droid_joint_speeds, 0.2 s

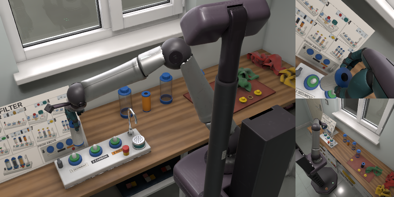R joints -34 34 27 82 -55 57 84, 474 420 1031, -2 1 -100, 100 -1 -2, 39, tips 16 18 124, 24 73 125, 7 72 125, -10 43 56, -22 41 51. Torso joints 666. Base. Camera -507 595 1868, 70 -37 -61, -49 -87 -4

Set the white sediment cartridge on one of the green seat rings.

[-0.19, 0.28, -0.08, -0.19, -0.11, -0.01, 0.15, 0.74, 0.000, 0.000, 0.000, 0.000, 0.000, 0.000, 0.000, 0.000, 0.000, 0.000, 0.000, 0.000, 0.000, 0.000, 0.000, 0.000, 0.000, 0.000, 0.00]
